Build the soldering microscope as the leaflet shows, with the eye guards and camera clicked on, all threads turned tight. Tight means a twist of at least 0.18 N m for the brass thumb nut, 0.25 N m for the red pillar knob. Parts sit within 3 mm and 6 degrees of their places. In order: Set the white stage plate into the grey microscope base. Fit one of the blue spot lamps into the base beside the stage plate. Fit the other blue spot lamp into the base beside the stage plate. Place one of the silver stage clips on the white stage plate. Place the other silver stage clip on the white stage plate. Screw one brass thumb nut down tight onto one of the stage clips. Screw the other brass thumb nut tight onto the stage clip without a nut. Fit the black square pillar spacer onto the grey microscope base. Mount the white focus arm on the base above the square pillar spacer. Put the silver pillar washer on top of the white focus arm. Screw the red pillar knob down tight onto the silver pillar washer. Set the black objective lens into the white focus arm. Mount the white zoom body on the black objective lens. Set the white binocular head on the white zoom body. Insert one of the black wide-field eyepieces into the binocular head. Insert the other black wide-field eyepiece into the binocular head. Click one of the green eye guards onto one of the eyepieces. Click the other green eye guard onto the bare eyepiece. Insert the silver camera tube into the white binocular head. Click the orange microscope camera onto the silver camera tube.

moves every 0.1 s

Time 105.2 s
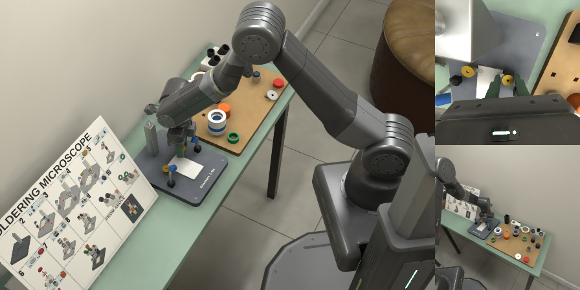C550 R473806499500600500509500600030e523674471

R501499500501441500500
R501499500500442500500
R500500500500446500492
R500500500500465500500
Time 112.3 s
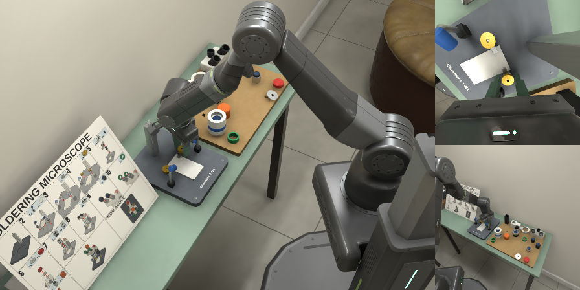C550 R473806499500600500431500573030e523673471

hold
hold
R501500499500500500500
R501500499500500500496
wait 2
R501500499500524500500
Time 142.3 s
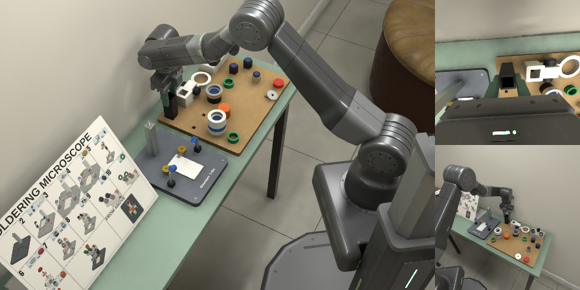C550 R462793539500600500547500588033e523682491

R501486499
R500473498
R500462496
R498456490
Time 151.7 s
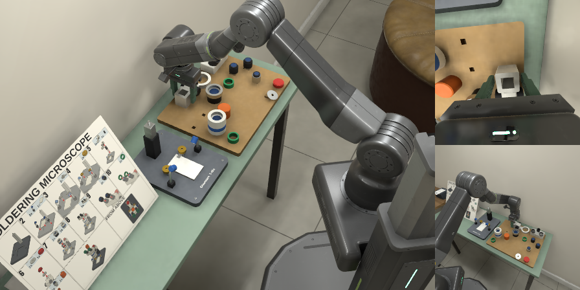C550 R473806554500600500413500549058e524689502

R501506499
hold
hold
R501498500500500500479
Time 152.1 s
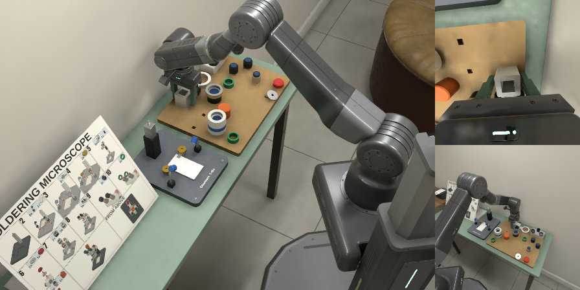C550 R473807554500600500413500549058e523690503

hold
hold
hold
hold
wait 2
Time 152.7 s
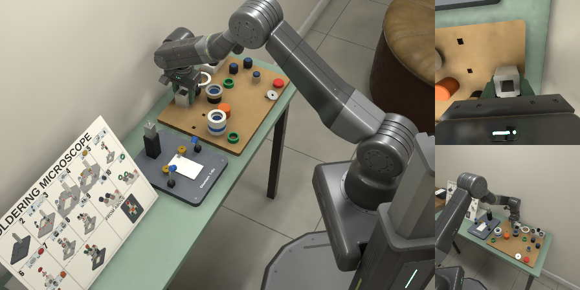C550 R473807554500600500413500549044e523690503

R501499499500500501490
hold
hold
R500493499
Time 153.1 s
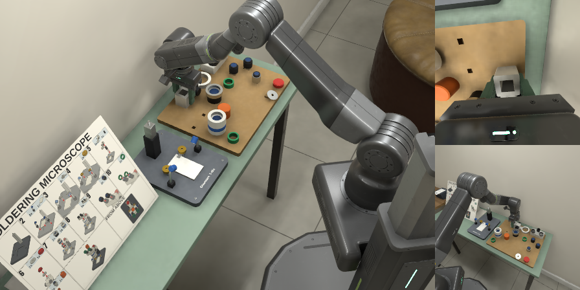C550 R473807554500600500413500549044e523690503

R500484499
R500469497500503500500
R499456492501506499500
R494452483501513500500
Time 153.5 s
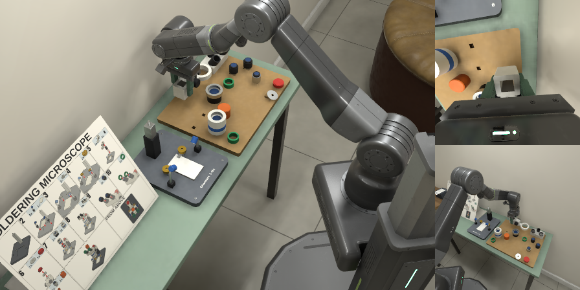C550 R472793551500600500417500555044e527683500

R490456473500521500500
R488465463500529499500
R485472457500535499500
R484475454500537500500
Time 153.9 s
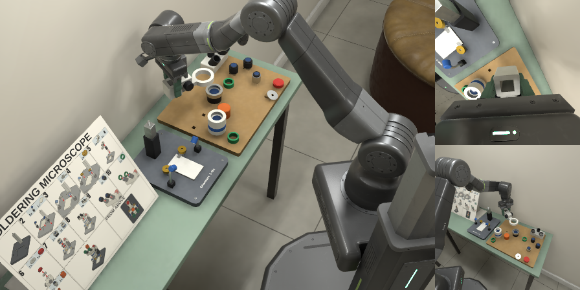C550 R465779535500600499451500587044e529673489

R484475454500537500500
R484475454500537500500
R484475454500537500500
R484475454500537500500
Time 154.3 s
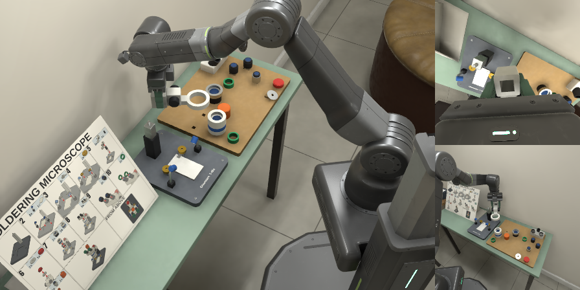C550 R458769515500600500505500600044e530667477

R485476456500536500500
R487487461499532499500
R489499468499526500500
R494509482500515500500
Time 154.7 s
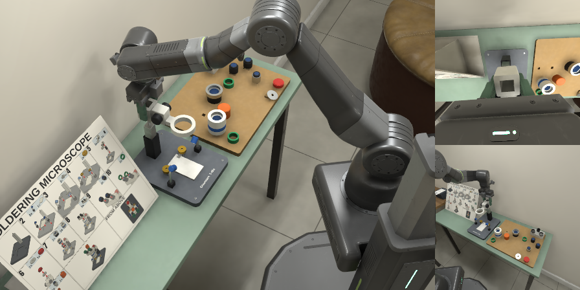C550 R452766499499600500547500588044e530665468

R499511494500505500500
R501507500
hold
hold
hold
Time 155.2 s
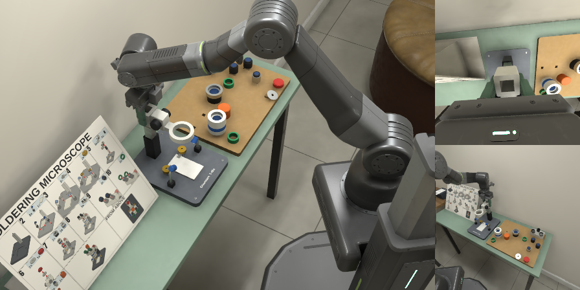C550 R452769499499600500549500587044e529667467

R501498500499500499500
hold
R501500500500500499500
R502502500
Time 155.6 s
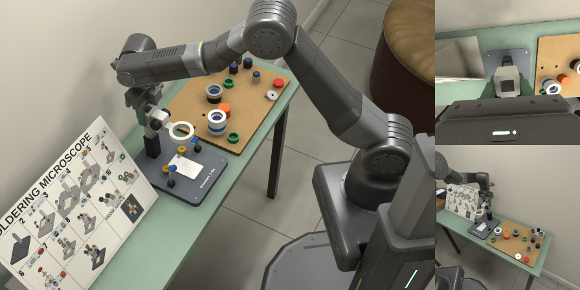C550 R452770499500600500549500587044e528667467

R502503500500501499500
R501503500
R501502500
R501501499
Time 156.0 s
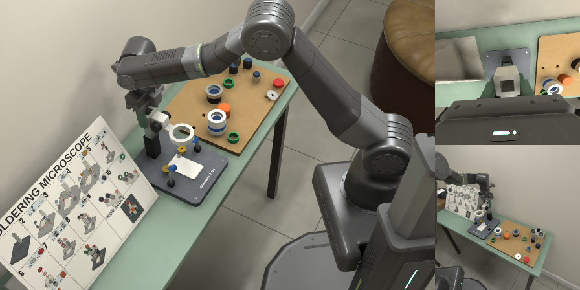C550 R452772499501600500550500587044e527668468

R501500499
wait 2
R502498500
hold
R501502500
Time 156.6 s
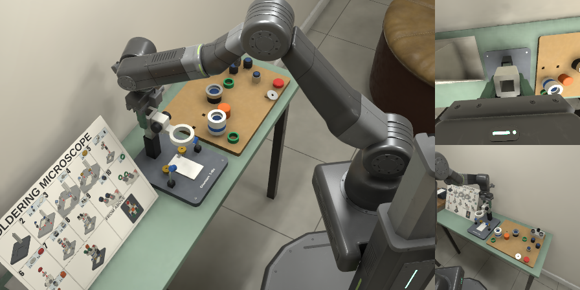C550 R452772499501600500550500587044e527668468

R501507500
R501515500
R502521499
R501523499
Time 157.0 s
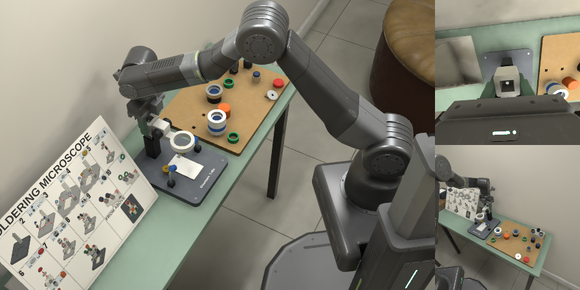C550 R452780499501600500550500587044e524671468

R501518499
R501512500
R501508500500500500510
R501503500500500500506
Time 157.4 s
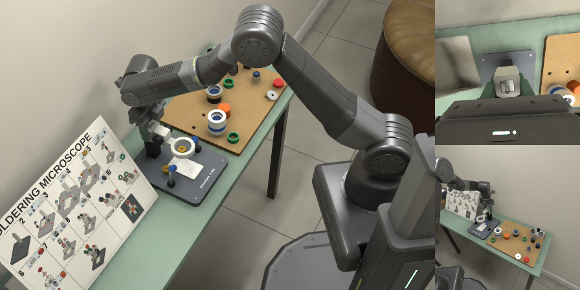C550 R452786499500600500550500587044e522674469

hold
hold
hold
hold
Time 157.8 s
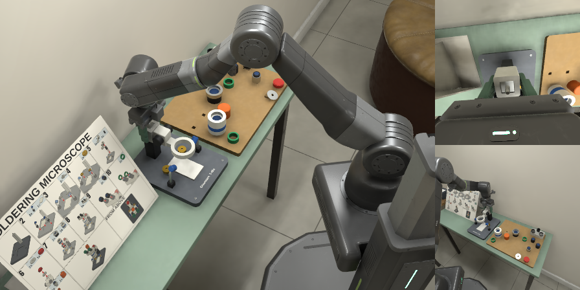C550 R452786499501600500550500587050e522674469

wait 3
R501493499
R501485499
R501472500
R503463502500500501495
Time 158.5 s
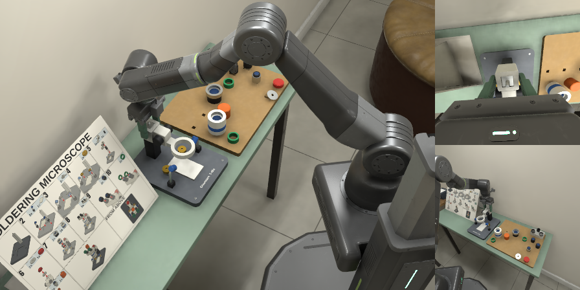C550 R452780499501600500550500587050e524671468

R512461507501500501500
R523467514501500502500
R533485521502499503500
R539504525502499503500
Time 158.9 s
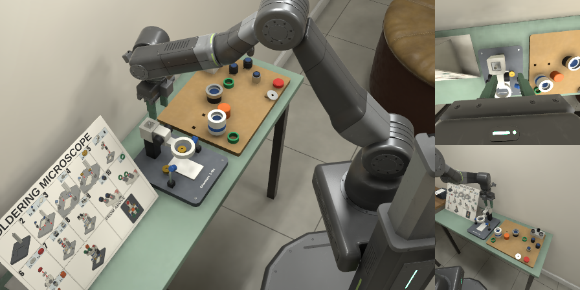C550 R459767503498600501549500587045e535661469

R541514526502500504500
R541515526502500504500
R541514526503500504500
R541515526503500503500
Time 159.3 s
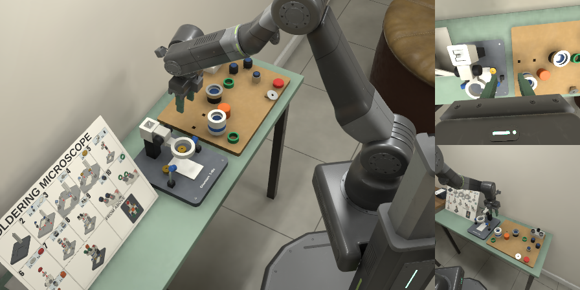C550 R479774516491600505549500587045e544656474

R541515525502499503500
R541515525502499504500
R542515526503500504500
R541515526503500503500
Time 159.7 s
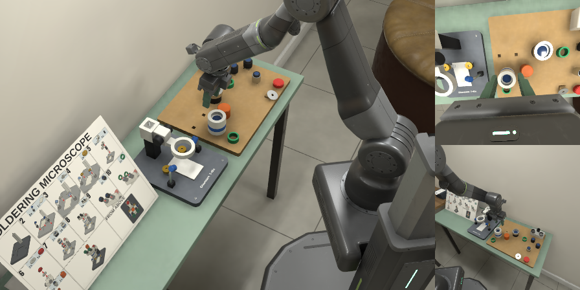C550 R497781528486599508548500588045e550654481

R541515525502500503500
R541514525502500504500
R541514526503500504500
R541515526503500504500
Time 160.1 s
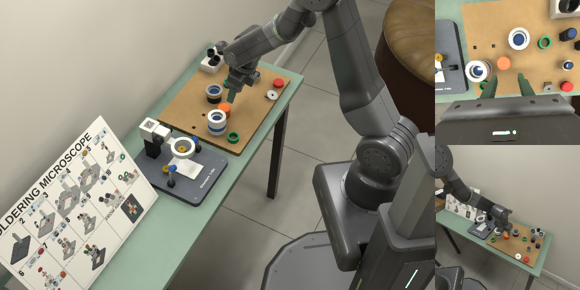C550 R514787539480597511548500588045e556654489

R541515525503500503500
R542515526503500503500
R542515526502499504500
R540515525502499504500
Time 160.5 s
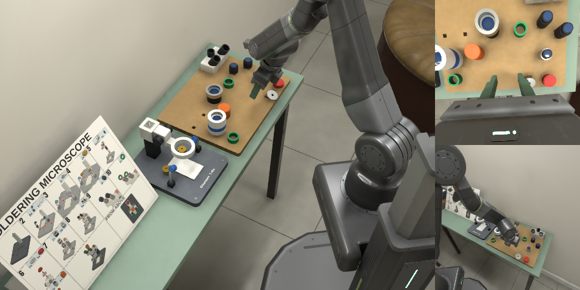C550 R532794551474596514547500588045e562656501

R536516522502500503500
R530517518502500502500
R518517510
R506514503
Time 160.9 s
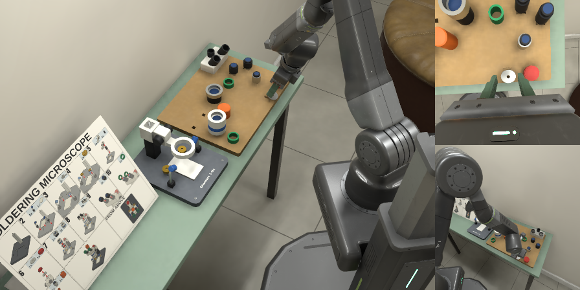C550 R545802559470594516547500588045e568661512

R501507499
hold
hold
hold
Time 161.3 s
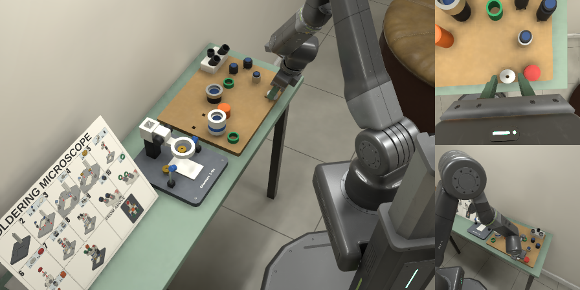C550 R545804559471594516547499588045e567662514

hold
hold
R499502499499501501500
R499505500
R500507500499501501500
